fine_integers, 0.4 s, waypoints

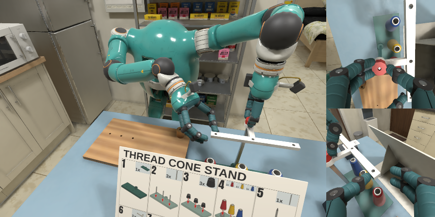R 596 311 1057, 49 69 -53, 82 -57 1, 34, tips 0 -26 146, 12 25 147, -12 25 147. L 528 424 1077, -1 1 -100, 99 -12 -1, 18, tips 0 18 145, 12 -18 146, -12 -17 146. Base. Camera 962 313 1409, -75 -27 -60, -30 95 -4
59558,31111,105706,-21440,-11226,-11946,3421,0,-2638,14593,1151,2503,14654,-1152,2483,14656,52773,42365,107710,-23399,-20761,-45,1835,0,1806,14528,1152,-1763,14626,-1152,-1716,14642,0,0,0

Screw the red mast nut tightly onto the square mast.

59513,31121,105688,-21450,-11295,-11778,3417,0,-2629,14595,1152,2460,14691,-1152,2589,14693,52774,42390,107783,-27203,-15525,50,364,0,429,14025,1152,-832,14304,-1152,-695,14247,-67,-19,-2
